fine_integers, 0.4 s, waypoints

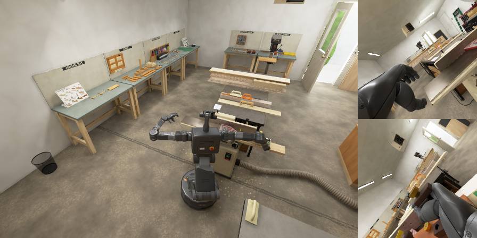R 231 -670 971, 75 64 16, 65 -76 6, 0, tips 14 44 120, 21 46 124, 4 44 123, -13 46 121, -28 56 109. L 487 304 1013, 43 -44 -78, -55 56 -62, 57, tips 15 -11 124, 21 -83 125, 4 -83 125, -13 -84 121, -27 -85 109. Base. Camera -1249 298 2289, 80 -1 -59, -2 -100 -1
23127,-67030,97137,-16392,-6618,-19685,0,1365,4398,12047,2112,4628,12424,377,4434,12317,-1274,4642,12117,-2849,5564,10867,48739,30437,101323,-10447,25488,-8880,5729,1467,-1070,12401,2139,-8267,12518,378,-8332,12537,-1290,-8361,12129,-2713,-8516,10887,0,0,0

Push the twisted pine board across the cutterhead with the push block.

23089,-66892,96961,-16453,-6499,-19580,0,2644,8792,8747,1698,1932,10747,596,3347,11630,-1278,4652,12124,-2625,5556,10858,48708,30508,101274,-10472,25499,-8912,5746,1468,-1076,12403,2140,-8252,12518,380,-8330,12541,-1285,-8329,12101,-2719,-8529,10885,0,-2,1
